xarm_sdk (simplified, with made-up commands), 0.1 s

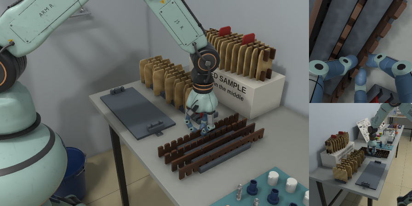R 405 -312 38, 0 1 -100, 24 97 1, 13, tips 0 -13 146, 13 8 146, -13 7 146. Base. Camera -194 -730 579, 59 62 -52, 70 -71 -5
arm.set_servo_cartesian([404.6, -311.9, 37.7, 179.6, -0.2, 165.9])
arm.set_gripper_position(76)
arm.move_thumb(0.0, -13.4, 146.2)
arm.move_index(12.8, 7.6, 146.4)
arm.move_middle(-12.8, 7.4, 146.4)
base.move(0.0, 0.0, 0.0)

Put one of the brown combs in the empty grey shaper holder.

arm.set_gripper_position(30)
arm.move_thumb(0.0, -9.4, 146.2)
arm.move_index(8.8, 5.6, 146.4)
arm.move_middle(-8.8, 5.4, 146.4)
